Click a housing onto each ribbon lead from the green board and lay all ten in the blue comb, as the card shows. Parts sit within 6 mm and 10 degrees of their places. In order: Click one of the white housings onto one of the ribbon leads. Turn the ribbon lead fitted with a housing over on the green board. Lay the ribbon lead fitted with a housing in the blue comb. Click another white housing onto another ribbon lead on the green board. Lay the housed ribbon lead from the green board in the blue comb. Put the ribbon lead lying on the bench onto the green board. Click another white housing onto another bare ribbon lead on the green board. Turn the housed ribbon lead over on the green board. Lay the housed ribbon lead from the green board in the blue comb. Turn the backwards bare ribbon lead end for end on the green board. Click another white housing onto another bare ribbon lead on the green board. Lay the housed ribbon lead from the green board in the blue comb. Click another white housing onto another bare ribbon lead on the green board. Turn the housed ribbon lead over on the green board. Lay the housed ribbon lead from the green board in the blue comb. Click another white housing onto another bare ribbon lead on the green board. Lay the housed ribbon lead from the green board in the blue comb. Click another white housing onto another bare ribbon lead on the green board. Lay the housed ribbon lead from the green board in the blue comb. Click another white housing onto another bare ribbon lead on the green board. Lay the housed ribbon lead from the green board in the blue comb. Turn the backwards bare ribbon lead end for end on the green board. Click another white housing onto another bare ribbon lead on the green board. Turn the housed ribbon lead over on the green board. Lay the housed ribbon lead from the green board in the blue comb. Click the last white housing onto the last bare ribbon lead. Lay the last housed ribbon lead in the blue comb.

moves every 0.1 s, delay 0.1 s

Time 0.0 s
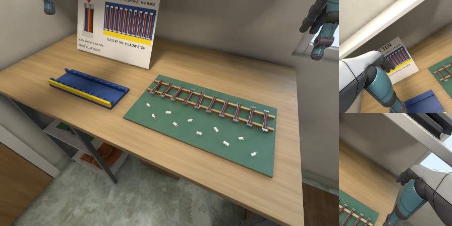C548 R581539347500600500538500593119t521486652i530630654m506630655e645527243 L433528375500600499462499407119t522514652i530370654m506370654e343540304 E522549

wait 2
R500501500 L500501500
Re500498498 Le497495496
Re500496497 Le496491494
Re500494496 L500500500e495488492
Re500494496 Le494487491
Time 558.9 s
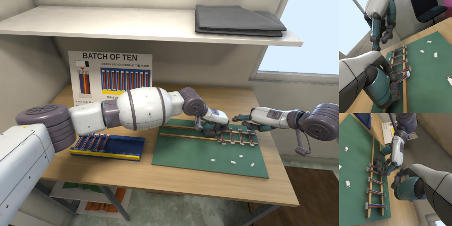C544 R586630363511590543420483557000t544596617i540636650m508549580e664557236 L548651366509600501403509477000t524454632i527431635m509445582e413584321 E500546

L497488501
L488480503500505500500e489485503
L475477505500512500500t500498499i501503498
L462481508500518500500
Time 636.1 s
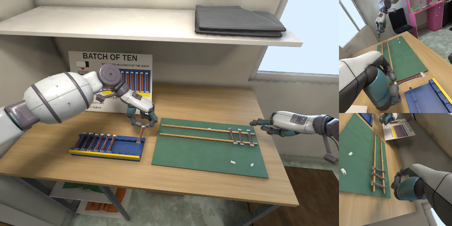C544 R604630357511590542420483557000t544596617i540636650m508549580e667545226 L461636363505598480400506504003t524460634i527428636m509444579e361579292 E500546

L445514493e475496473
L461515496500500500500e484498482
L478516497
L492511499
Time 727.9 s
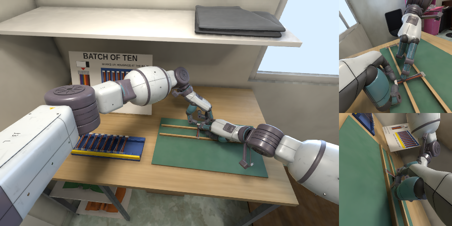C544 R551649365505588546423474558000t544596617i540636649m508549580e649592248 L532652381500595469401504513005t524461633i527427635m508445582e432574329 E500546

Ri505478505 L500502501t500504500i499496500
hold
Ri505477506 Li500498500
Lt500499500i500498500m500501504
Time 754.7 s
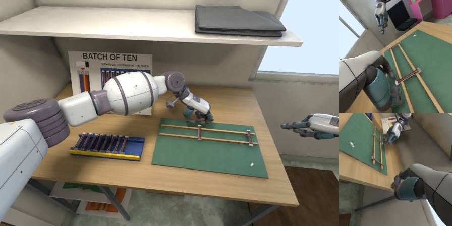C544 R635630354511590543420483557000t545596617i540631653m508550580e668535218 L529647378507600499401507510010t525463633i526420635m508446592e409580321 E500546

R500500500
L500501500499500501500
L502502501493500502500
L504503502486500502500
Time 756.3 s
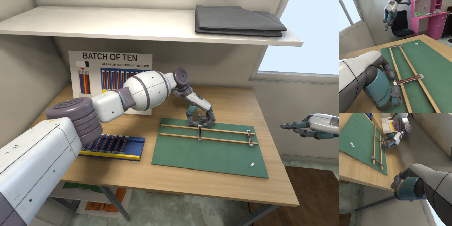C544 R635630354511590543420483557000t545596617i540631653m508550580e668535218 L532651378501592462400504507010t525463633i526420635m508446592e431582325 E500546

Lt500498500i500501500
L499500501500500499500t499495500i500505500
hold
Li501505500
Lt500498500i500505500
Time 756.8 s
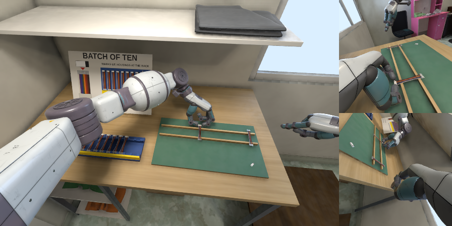C544 R635630354511590543420483557000t545596617i540631653m508550580e668535218 L532651378502592462400505507004t524459633i527425635m508446592e431582325 E500546

Lt500498500
Lt500501500i500501500
Lt501499498i501502498m500500499
Lt501497497i501504497m500500496
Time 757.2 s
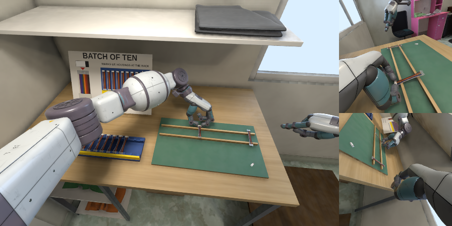C544 R635630354511590543420483557000t545596617i540631653m508550580e668535218 L532651378502592462400505507002t524459634i527427636m508446592e431582325 E500546

Lt501495497
Lm500500496
Lt501494498i501505498m500500496
Lm500500496
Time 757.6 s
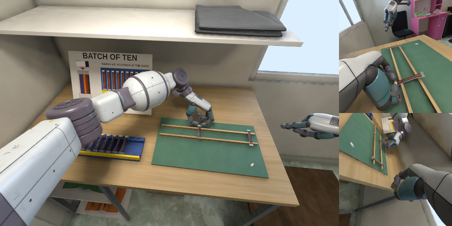C544 R635630354511590543420483557000t545596617i540631653m508550580e668535218 L532651378502592462400505507002t524459633i527427635m508446588e431582325 E500546

L499495499m500500496
L497487499t500494498m500500496
L485477497501500500500
L468470493502500500500m500500496
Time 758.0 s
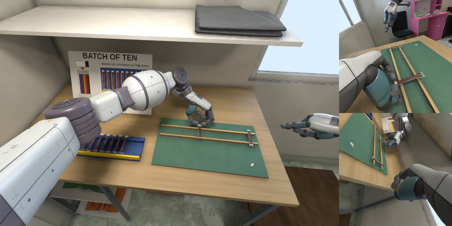C544 R635630354511590543420483557000t545596617i540631653m508550580e668535218 L531648377502592462400505507002t524459633i527427635m509446582e426580325 E500546

L452470489503500500500e440486492
L442475486504499499500e433487486
L437483484504499499500m500498499e431490480
L435489483503499499500e434494475
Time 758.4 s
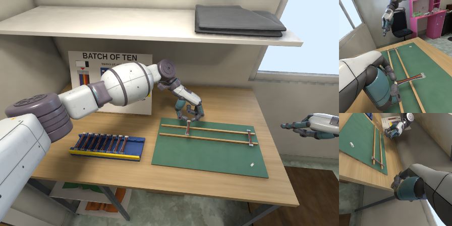C544 R635630354511590543420483557000t545596617i540631653m508550580e668535218 L512637373502595468400505506002t524459633i527427635m509446579e400576320 E500546

L435494483503499499500e438495472
L435497484503499499500e442495468
L435501483504500500500e446495466
L435504483504500500500e449496464
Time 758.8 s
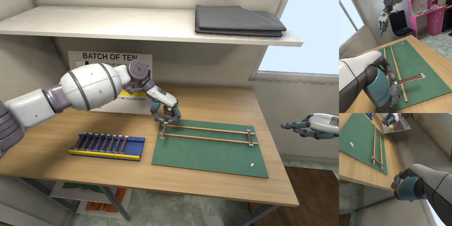C544 R635630354511590543420483557000t545596617i540631653m508550580e668535218 L485635367504596474400505505003t524459633i527427635m509444579e375573307 E500546

L437508484503499500500e454497463
L439514485502499499500e460498464
L452518489
L470519493500500500500
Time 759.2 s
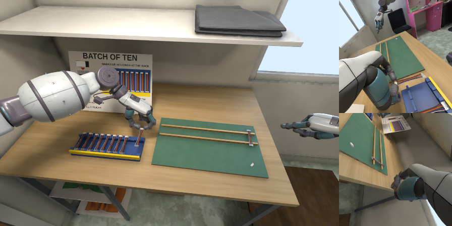C544 R635630354511590543420483557000t545596617i540631653m508550580e668535219 L460639361505598479400506504003t524459633i527427635m509444579e359573293 E500546

L487514497
L496507499
hold
hold
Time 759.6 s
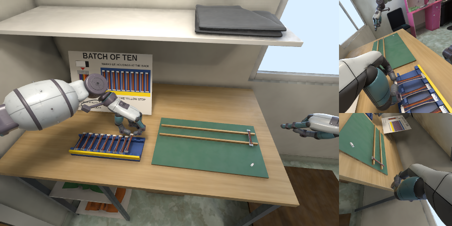C544 R635630354511590543420483557000t545596617i540631653m508550580e668535218 L454643359505598479400506504003t524459633i527427635m509444579e357574290 E500546

L500500500
hold
L500501501500500502500
L500502501500499503500
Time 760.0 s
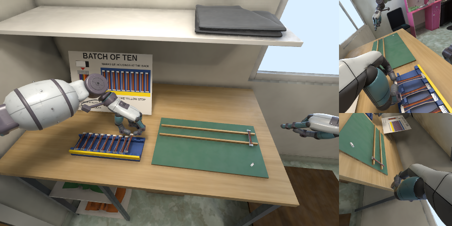C544 R635630354511590543420483557000t545596617i540631653m508550580e668535218 L454643359505598479400506504003t524459633i527427635m509444579e358573291 E500546

L501504501499498504500
L501505501498497505500
L500506501498496506500
L500506501499497505500
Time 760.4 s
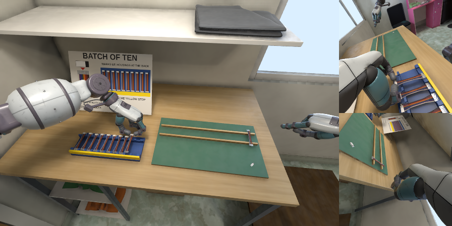C544 R635630354511590543420483557000t545596617i540631653m508550580e668535218 L454645360499597477400499501003t524459633i527427635m509444579e359573293 E500546

L500505500500498503500
L500504500
hold
hold
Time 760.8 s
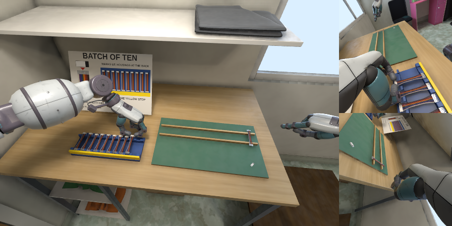C544 R635630354511590543420483557000t545596617i540631653m508550580e668535218 L454647360496597477400495498003t524459633i527427635m509444579e359573293 E500546

hold
L500501500499500500500
L500502500498500499500
hold
L500502501
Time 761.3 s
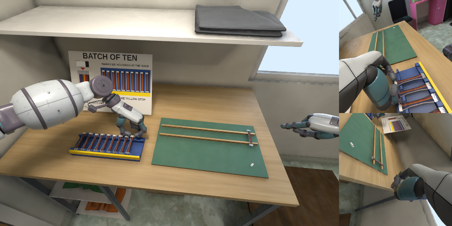C544 R635630354511590543420483557000t545596617i540631653m508550580e668535218 L454648359497597475400496498003t524459633i527427635m509444579e360574293 E500546

L500502500
hold
L500500500
hold
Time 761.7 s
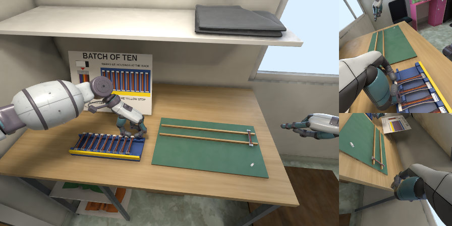C544 R635630354511590543420483557000t545596617i540631653m508550580e668535218 L454648360497597475400496498003t524459633i527427635m509444579e360574293 E500546

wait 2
Lt501497499i500503499
Lt500499500i500501500
Lt500501500i500499500
hold
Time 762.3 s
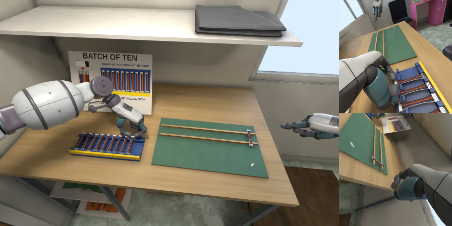C544 R635630354511590543420483557000t545596617i540631653m508550580e668535218 L454648360497597475400496498003t524459633i527427636m509444579e360574293 E500546

Lt500502500i500498500
Lt500502500i499496500m500501506
Lm500500507
Lm500500507
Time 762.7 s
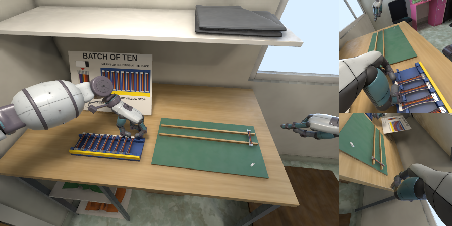C544 R635630354511590543420483557000t545596617i540631653m508550580e668535218 L454648360497597475400496498007t524461633i526423635m509445584e360574293 E500546

Lm500500507
Lm500501506
Lm500500503
Lm500500502
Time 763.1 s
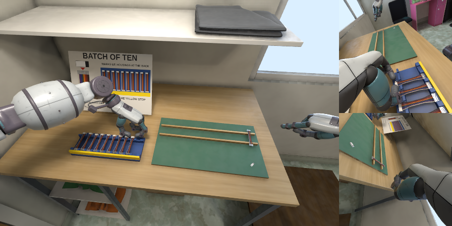C544 R635630354511590543420483557000t545596617i540631653m508550580e668535218 L454648360497597475400496498007t524462633i526422635m509445591e360574293 E500546

L500499500m500500502
L500497500
L500494500
L500492500
L500489500e498492501
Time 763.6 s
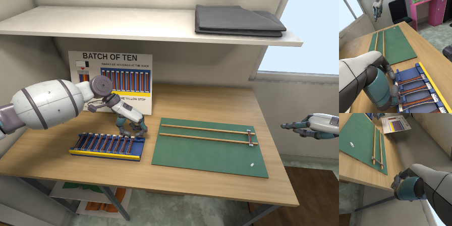C544 R635630354511590543420483557000t545596617i540631653m508550580e668535218 L454647360497597475400496498007t524462633i526422635m509445593e359573293 E500546

L500487500
L500488500
hold
hold
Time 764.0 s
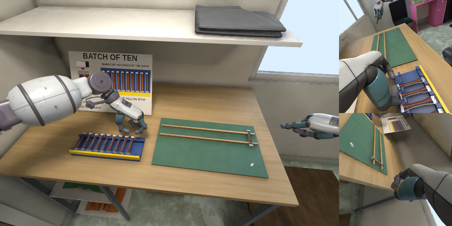C544 R635630354511590542420483557000t545596617i540631653m508550580e668535219 L454642360497597475400496498007t524462633i526422635m509445593e359571293 E500546

L500500500
hold
L503497499500499500500t501501500i500498500
L509493497501498500500
L521489494502496500500t500501500
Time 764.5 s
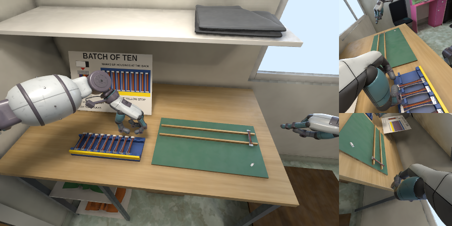C544 R635630354511590542420483557000t545596617i540631653m508550580e668535218 L455641359497597475400496498008t524462633i526422635m509445593e358571293 E500546

L537488489503494500500
L551490485503492500500e507499509
L557493484503491500500e511499512
L558495483504490500500e514501514
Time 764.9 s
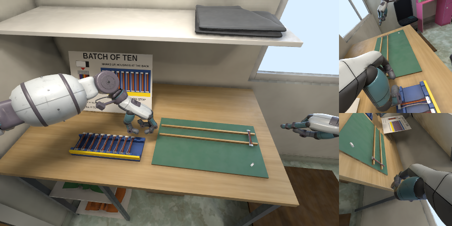C544 R635630354511590542420483557000t545596617i540631653m508550580e668535218 L471637355499598478401496488009t524462633i526421636m509445593e361570297 E500546

L559495483504490499500e517503515
L559498482504491499500e521505517
L559498483505491499500e525506518
L560500483505490499500e528509519
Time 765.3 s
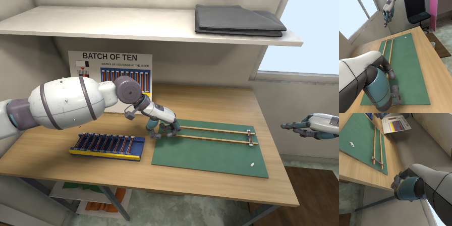C544 R635630354511590543420483557000t545596617i540631653m508550580e668535218 L495635348501599483403497475009t524462633i526421636m509445593e370571304 E500546

L560501483504490499500e532513519
L560501483504491499500e537515519
L559502483505491499500e541518518
L559503483505490499500e545521517
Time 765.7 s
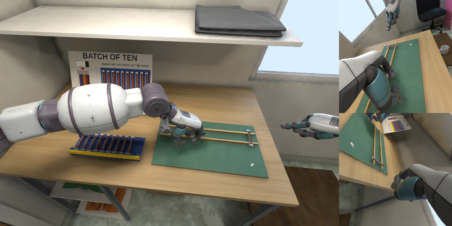C544 R635630354511590543420483557000t545596617i540631653m508550580e668535219 L520636342503599489407499463009t524462633i526421636m509445593e385577312 E500546

L559505483505490499500e549525515
L560505483505490499500e553525512
L560507483505490499500e557526509
L559508483505490500500e559526506
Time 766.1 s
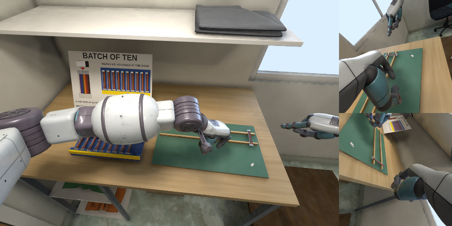C544 R635630354511590542420483557000t545596617i540631653m508550580e668535218 L544638335505600495413502450009t524462633i526421636m509445593e407586317 E500546

L559511483504490500500e561527503
L557515484504491500500e561527499
L554519485505491500500e558526494
L542522488505492500500e546523491
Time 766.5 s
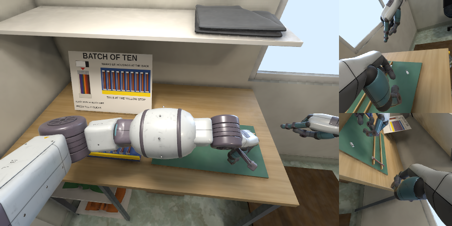C544 R635630354511590542420483557000t545596617i540631653m508550580e668535218 L568643328505600500420504439009t524462633i526421636m509445593e431597317 E500546

L526520492503494499500e528517491
L510516497502497500500e512512494
Le503506496
L500503501
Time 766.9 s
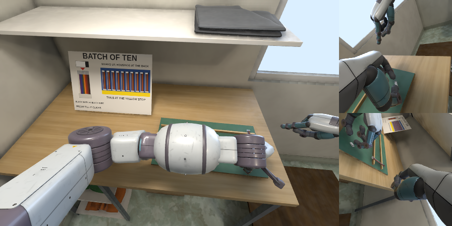C544 R635630354511590542420483557000t545596617i540631653m508550580e668535218 L577650325505600504425506434009t524462633i526421636m509445593e439602315 E500546

hold
hold
L500500500
L500500501
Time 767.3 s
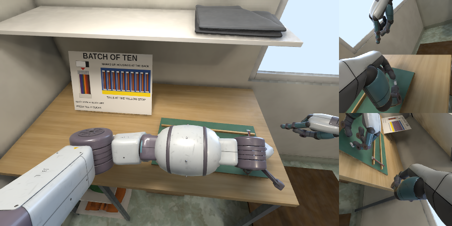C544 R635630354511590542420483557000t545596617i540631653m508550580e668535219 L577650326505600504425506434009t524462633i526421636m509445593e439602315 E500546

L502502504500500499500
L505505507
L504506506
L503506504
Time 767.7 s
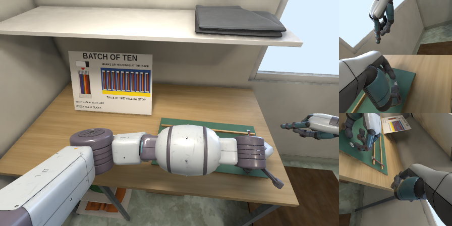C544 R635630354511590543420483557000t545596617i540631653m508550580e668535219 L579651327506600504425507434009t524462633i526421636m509445593e440603314 E500546

L501506501
L500506500
hold
L500502500
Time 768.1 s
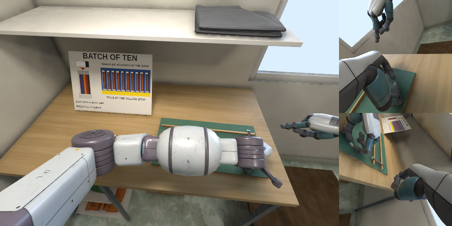C544 R635630354511590543420483557000t545596617i540631653m508550580e668535219 L579654328506600504425507434009t524462633i526421636m509445593e440603314 E500546

hold
L500501500t500501500
L500501500501500500500t500498500i500502500
Lt500495500i500505500
hold
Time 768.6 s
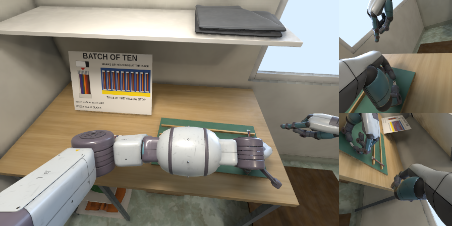C544 R635630354511590543420483557000t545596617i540631653m508550580e668535219 L579654328506600505425507434007t524461633i526423636m509445593e440604314 E500546

Li500505500
Li501505500
Lt500502500i500501499
Lt501499499i501503498m500501498
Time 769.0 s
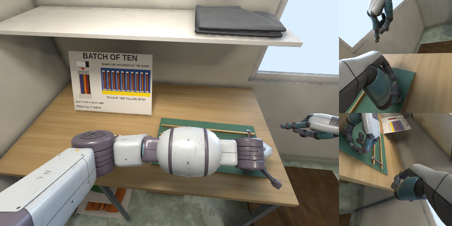C544 R635630354511590543420483557000t545596617i540631653m508550580e668535219 L579654328506600505425507434003t524459633i527426636m509445593e440604314 E500546

Lt501496498i501505497m500501496
Lt501495498i501506497
Lt501493498i501507497m500500496
Lm500500496
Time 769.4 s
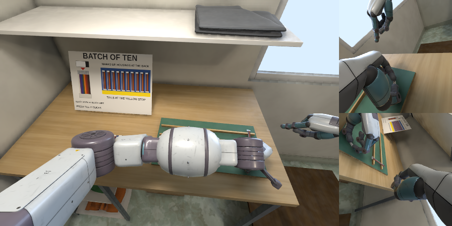C544 R635630354511590543420483557000t545596617i540631653m508550580e668535219 L579654328506600505425507434003t524459633i527426635m509446588e440604314 E500546

Lm500500496
Lm500500496
hold
Lm500500496
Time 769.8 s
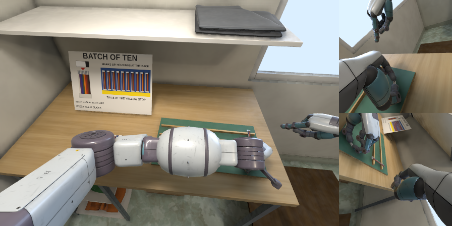C544 R635630354511590543420483557000t545596617i540631653m508550580e668535219 L579654328506600505425507434002t524459633i527426636m509446583e440604314 E500546

hold
hold
L500499500m500499498
L500496500
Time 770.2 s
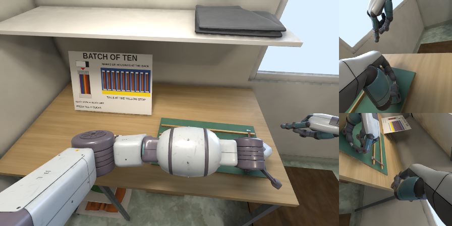C544 R635630354511590543420483557000t545596617i540631653m508550580e668535219 L579654328505600505425507434002t524459633i527426636m509446580e440604314 E500546

L500492500e500495504
L500488501e500492506
L500487502499502500500
L501486506499505500500
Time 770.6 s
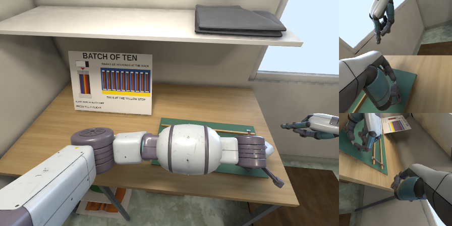C544 R635630354511590543420483557000t545596617i540631653m508550580e668535218 L579649328506600505424507435003t524459633i527427636m509445579e440601316 E500546

L503485516498509500500
L504484527497513500500
L506485536497516499500e498469517
L507488540497517499500e501468516
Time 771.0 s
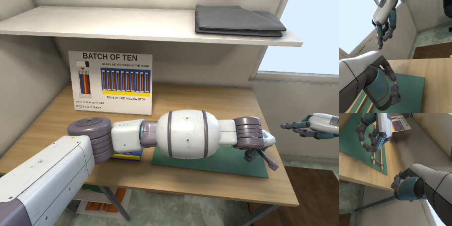C544 R635630354511590543420483557000t545596617i540631653m508550580e668535218 L581643337506600501415506448003t524459633i527427636m509445579e439592321 E500546

L507492542496517499500e506471514
L507495542496516499500e511477511
L508498542496516498500e516483508
R499500500 L509500543497517498500
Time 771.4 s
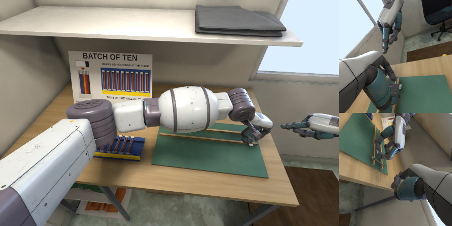C544 R635630354511590542420483557000t545596617i540631653m508550580e668535218 L583641354506600494405504469003t524459633i527427636m509445579e444581326 E500546

R493501501 L509503543497517499500
R485502502500501501500 L509507541497516499500e538494499
R473504504500502500500 L509512537497515499500e543492498
R463505506500502500500 L509515532498514499500e548496494
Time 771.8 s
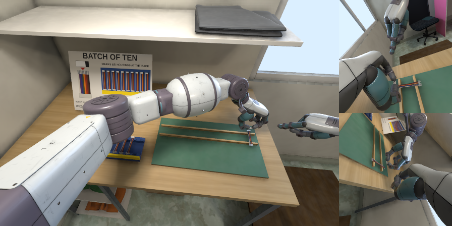C544 R629630355511590542421482558000t545596617i540631653m508550580e668536220 L587644371506599488400505492003t524459633i527427636m509445579e459578326 E500546

R458507506500502500500 L507516519499511499500e540502492
R459506507500503500500 L505514508500507499500e525503494
R466506505 L502509502500504500500e513502496
R474506504501501500500
